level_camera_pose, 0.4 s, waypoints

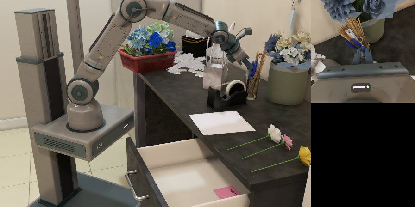R 399 384 1370, 67 68 30, 18 24 -95, 11. Camera 711, 0 38 93, 100 1 0
R600596593567568530518524405011

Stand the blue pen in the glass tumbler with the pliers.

R600598593567568530518524405008
